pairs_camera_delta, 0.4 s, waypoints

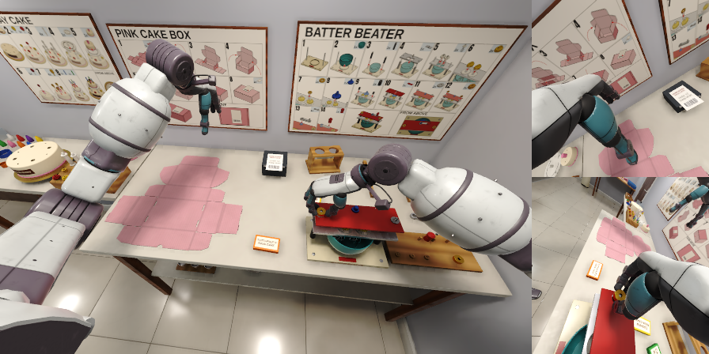R 180 107 663, 2 69 72, -93 -25 26, 20, tips 21 37 153, 33 78 154, 9 77 154. L -199 -212 747, 0 68 73, -12 72 -68, 119, tips 21 13 152, 30 -130 154, 6 -130 154. Base. Camera 748, 0 -68 -73

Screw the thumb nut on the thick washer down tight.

R: position x=-1 y=+0 z=-1 rotation rx=+1.2 ry=+26.4 rz=+29.4 grip=-15 thumb thumb_x=+2 thumb_y=+17 thumb_z=-5 index index_x=+0 index_y=-5 index_z=-1 middle middle_x=+0 middle_y=-6 middle_z=-2 | L: position x=-1 y=+0 z=+0 rotation rx=+0.0 ry=-0.1 rz=+0.0 | base forward=+0 left=+0 turn_left=+0.0
